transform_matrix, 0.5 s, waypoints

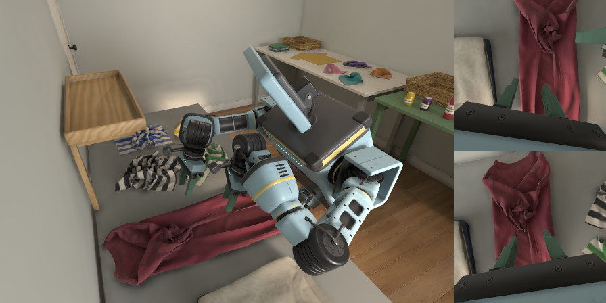R 571 -38 992, 30 3 -95, 9 -100 0, 50. L 477 105 1013, 27 -8 -96, -30 -95 0, 47. Base. Camera 740 658 1611, -35 -75 -56, -90 43 0
right matrix: 0.949 0.093 0.300 0.571 0.089 -0.996 0.026 -0.038 0.301 0.002 -0.953 0.992; gripper: 0.050
left matrix: 0.917 -0.297 0.267 0.477 -0.285 -0.955 -0.084 0.105 0.280 0.001 -0.960 1.013; gripper: 0.047
base: 0.000 0.000 0.000

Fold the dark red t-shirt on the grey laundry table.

right matrix: 0.906 0.103 0.410 0.623 0.092 -0.995 0.046 -0.054 0.413 -0.004 -0.911 0.968
left matrix: 0.893 -0.258 0.369 0.549 -0.239 -0.966 -0.096 0.107 0.381 -0.002 -0.924 0.985; gripper: 0.048
